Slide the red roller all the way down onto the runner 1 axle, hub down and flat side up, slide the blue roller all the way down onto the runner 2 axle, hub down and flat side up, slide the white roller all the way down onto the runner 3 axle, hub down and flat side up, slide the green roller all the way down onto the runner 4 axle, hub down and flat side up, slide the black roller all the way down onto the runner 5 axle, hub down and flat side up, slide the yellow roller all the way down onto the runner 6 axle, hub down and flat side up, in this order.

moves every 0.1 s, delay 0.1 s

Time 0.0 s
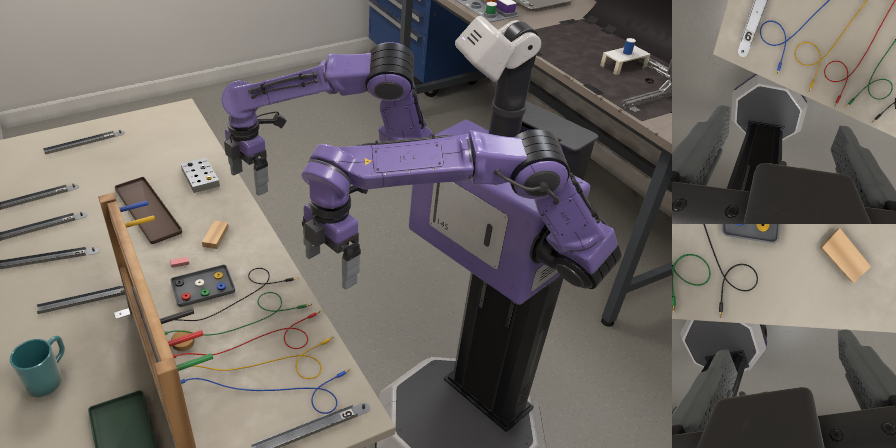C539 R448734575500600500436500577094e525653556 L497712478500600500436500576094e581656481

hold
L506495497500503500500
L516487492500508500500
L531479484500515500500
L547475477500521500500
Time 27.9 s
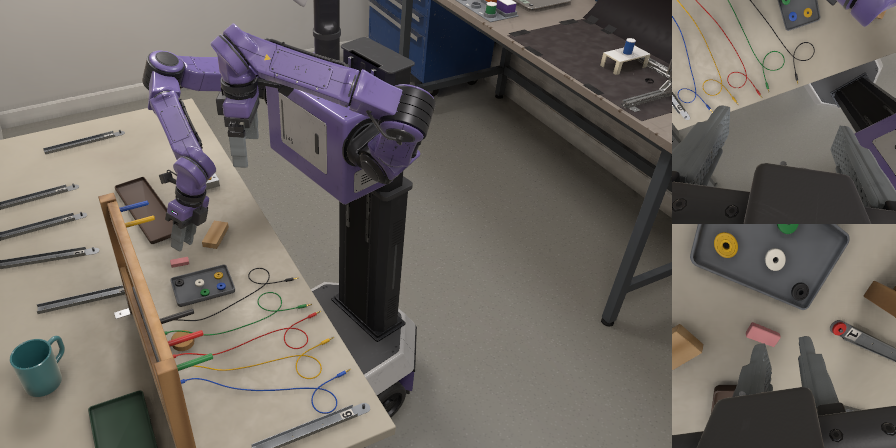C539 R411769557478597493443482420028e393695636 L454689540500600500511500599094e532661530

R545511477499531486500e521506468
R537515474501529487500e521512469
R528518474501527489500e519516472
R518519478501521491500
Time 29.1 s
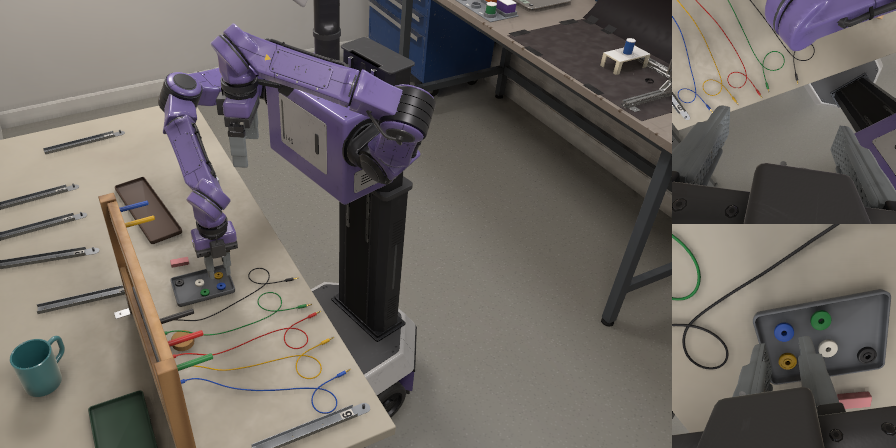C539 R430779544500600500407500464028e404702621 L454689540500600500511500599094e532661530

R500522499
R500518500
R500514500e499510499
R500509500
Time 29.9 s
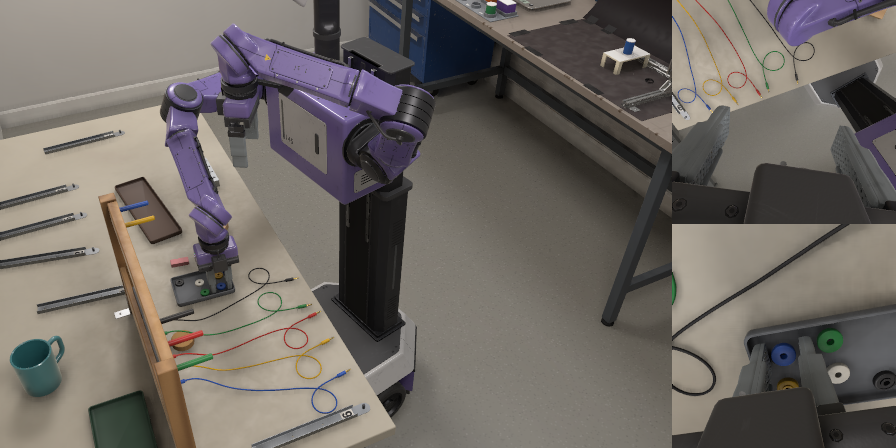C539 R429789543500600500407500464028e404708619 L454689540500600500511500599094e532661530

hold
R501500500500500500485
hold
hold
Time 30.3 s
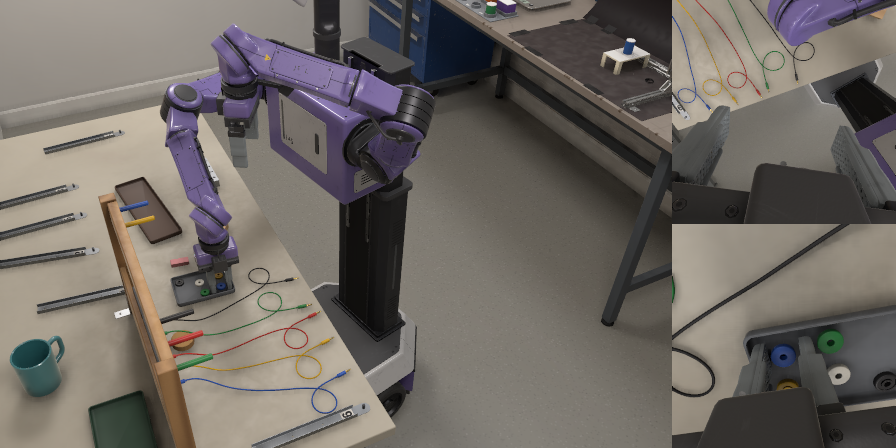C539 R430789543500600500407500464021e404708619 L454689540500600500511500599094e532661530

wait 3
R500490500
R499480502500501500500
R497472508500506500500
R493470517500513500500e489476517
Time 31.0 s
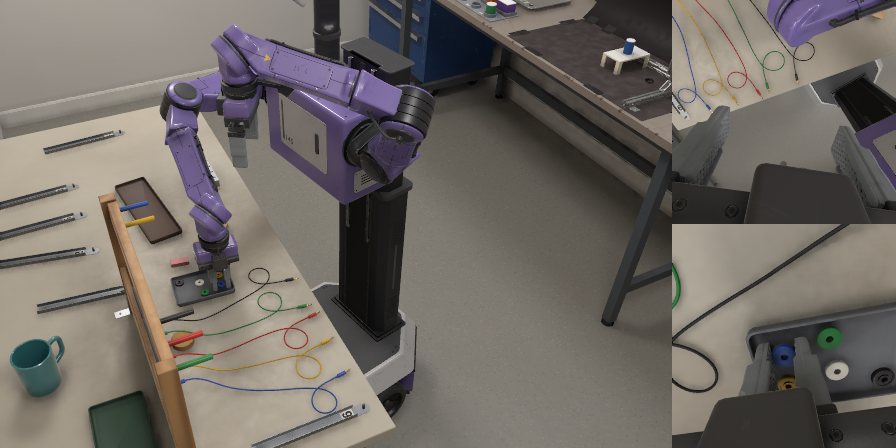C539 R430785544500600500406500465021e403704620 L453689540500600500511500599094e532661530

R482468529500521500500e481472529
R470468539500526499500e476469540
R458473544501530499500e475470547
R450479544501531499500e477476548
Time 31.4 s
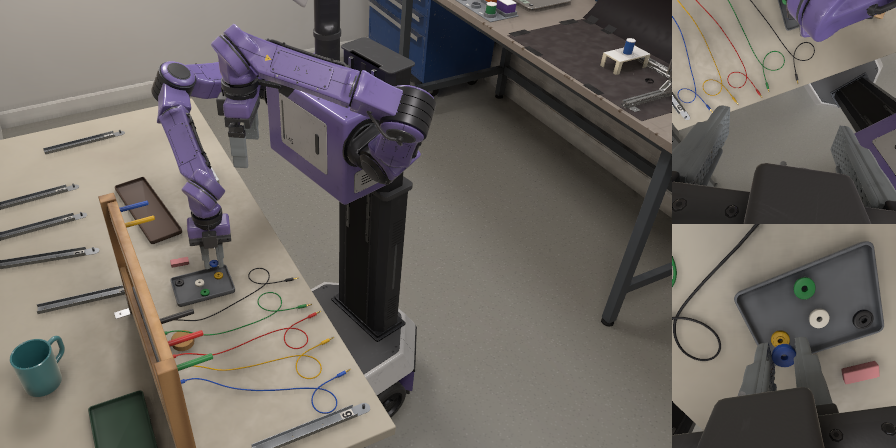C539 R424775552500600499401499485021e398696629 L454689540500600500511500599094e532661530

R444486541501531500500e480484546
R441490537501531500500e483489544
R438494534501532500500e487493539
R436497530501532500500e489496534
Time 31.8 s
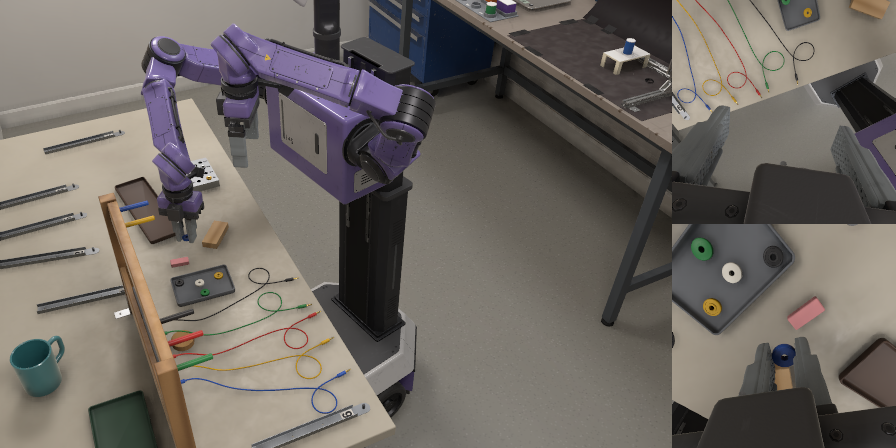C539 R403769568500600499404500528021e389688649 L454689540500600500511500599094e532661530

R434499526501531500500e491500527
R433500522501531500500e493503521
R431502518500531500500e494506513
R431504514500531500500e495509506
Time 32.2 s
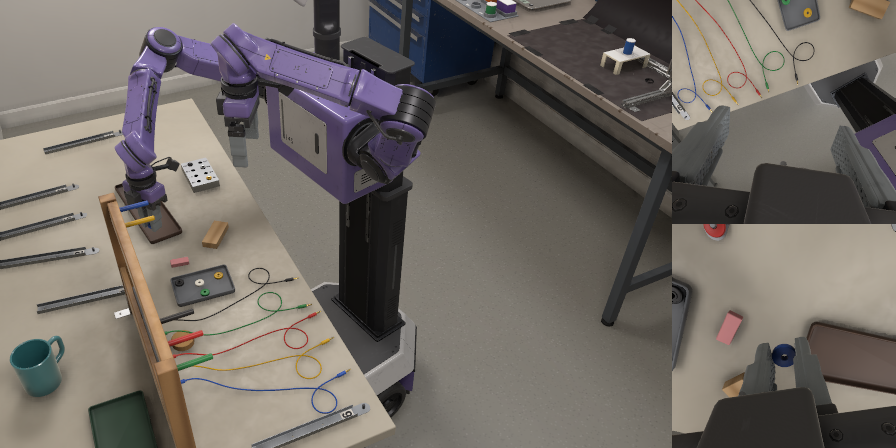C539 R382768576500600500419500559021e387689656 L454689540500600500511500599094e532661530

R431508509500531501500e496513496
R432511505500531501500e497517486
R438515498500528501500e499522477
R448518494500525501500e500526471
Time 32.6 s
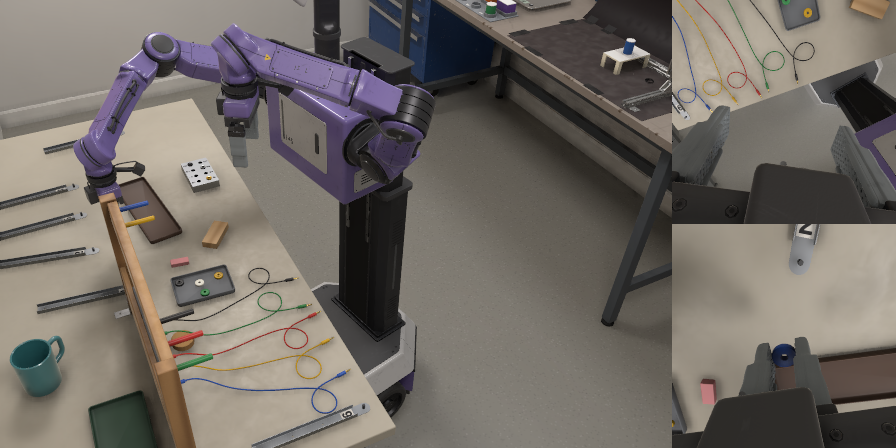C539 R357771580501600500448500585021e385693656 L454689540500600500511500599094e532661530

R462519491500519501500
R475517490500514501500
R487512492499509501500
R494508495
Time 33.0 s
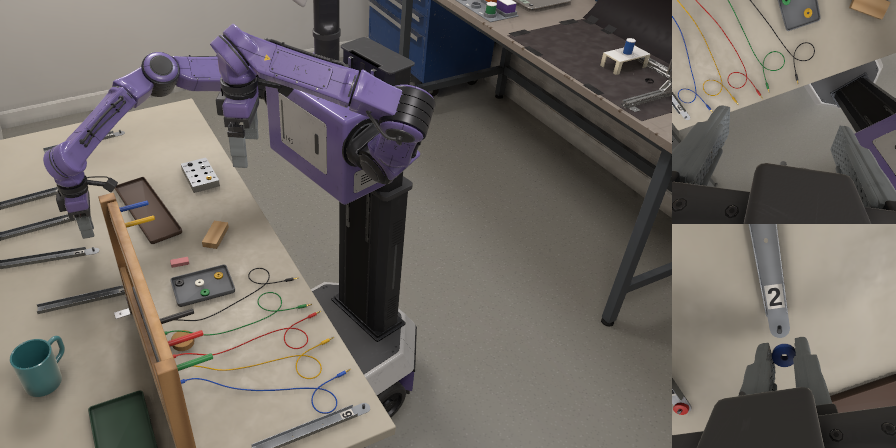C539 R341778578501600501473500596021e386703645 L453689540500600500511500599094e532661530

R498504497500502501500
hold
hold
hold
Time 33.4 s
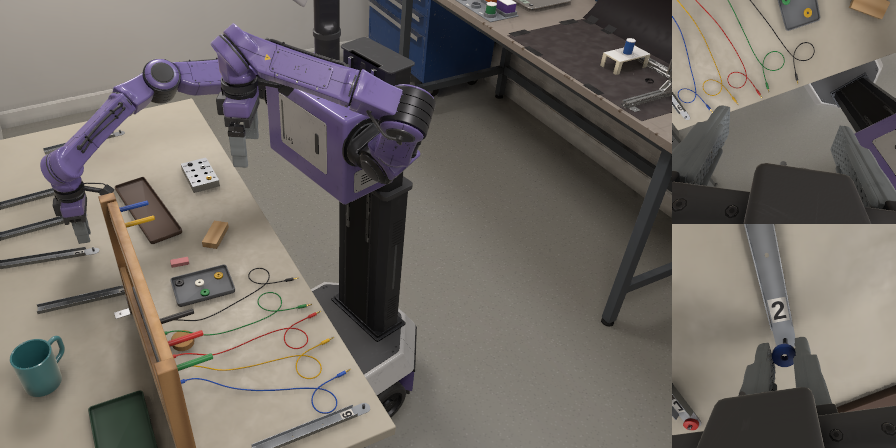C539 R340779577500600500476500597021e386704644 L453689540500600500511500599094e532661530

R505506501
R509512502
R509517503
R507517502
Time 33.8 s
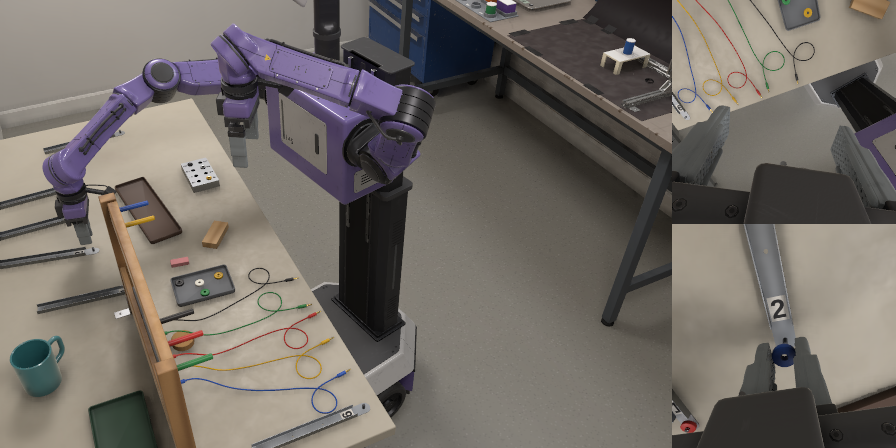C539 R341781577500600501476500597021e386704644 L454689540500600500511500599094e532661530

R503514501
R501511500
R500507500
R501505500
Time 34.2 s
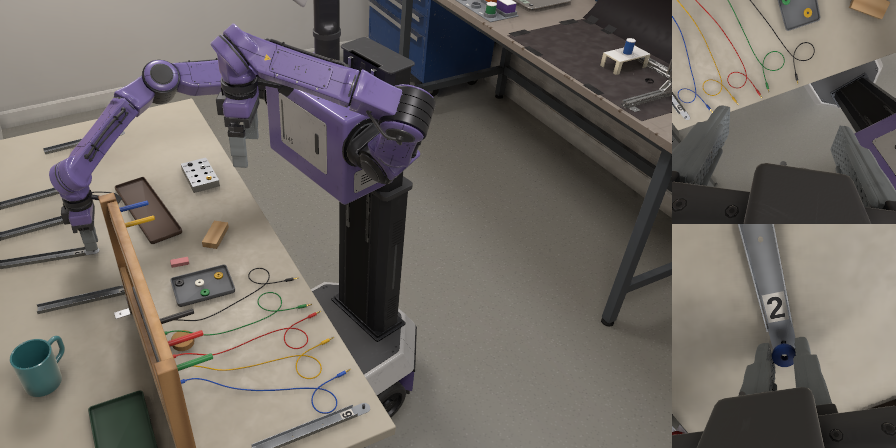C539 R343786577500600500476500597021e386705645 L453689540500600500511500599094e532661530

R501503500
R500503500
hold
hold
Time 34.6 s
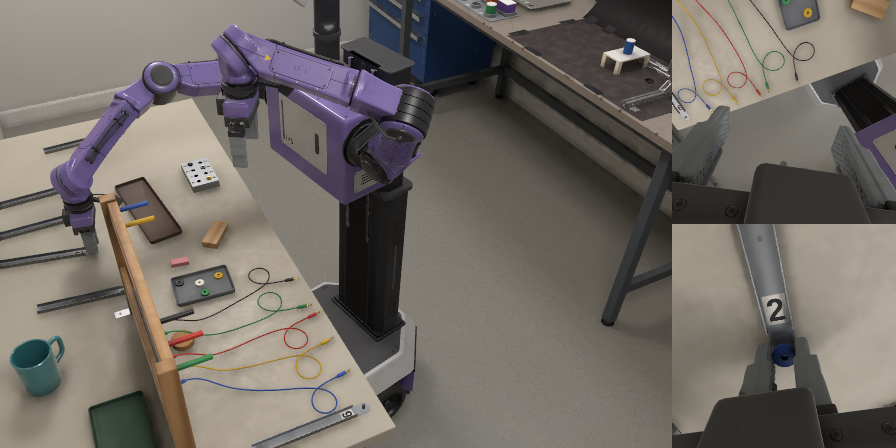C539 R343788577500600500476500597021e386706644 L454689540500600500511500599094e532661530

hold
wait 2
R500502500
R500504500
R500506500
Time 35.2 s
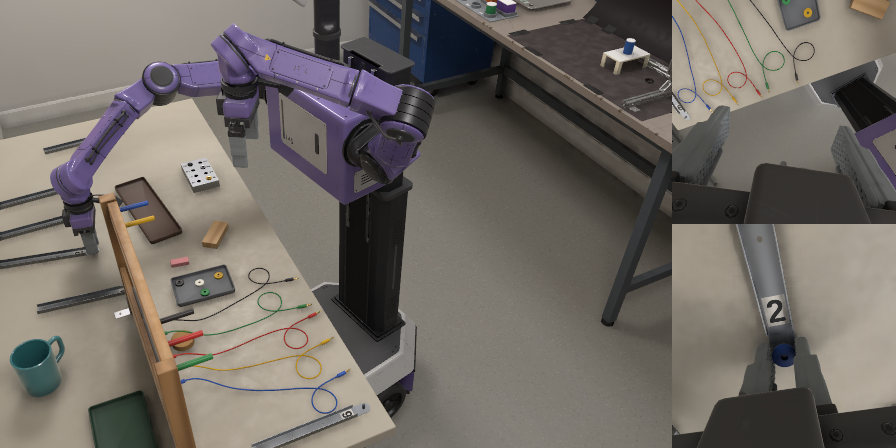C539 R343788577500600500476500597021e386707644 L454689540500600500511500599094e532661530

R500506500
R500505500
hold
hold
